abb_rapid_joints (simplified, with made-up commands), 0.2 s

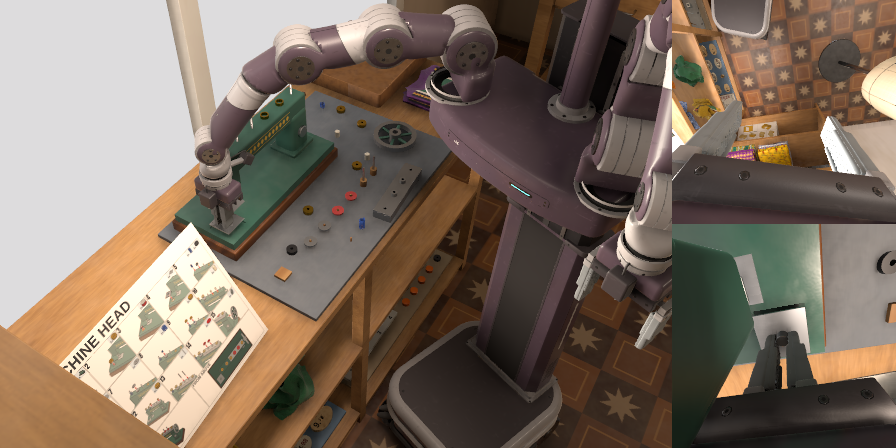R joints 30 82 5 57 -1 36 -49, 504 -442 90, 1 -1 -100, -34 94 -1, 12. L joints 36 -6 23 115 0 48 -36, 294 359 432, 0 0 -100, 0 100 0, 94. Torso joints 938. Base. Camera 946 574 1230, -41 -54 -73, -79 61 -1
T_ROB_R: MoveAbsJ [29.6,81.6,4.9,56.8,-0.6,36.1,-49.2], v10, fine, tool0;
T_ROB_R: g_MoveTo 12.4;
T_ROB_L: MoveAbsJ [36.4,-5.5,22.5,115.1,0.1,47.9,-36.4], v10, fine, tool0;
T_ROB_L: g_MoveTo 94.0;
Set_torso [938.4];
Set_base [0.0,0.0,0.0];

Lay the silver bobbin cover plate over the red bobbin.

T_ROB_R: MoveAbsJ [29.5,81.9,4.9,56.6,-0.6,36.0,-48.6], v10, fine, tool0;
T_ROB_R: g_MoveTo 0.4;
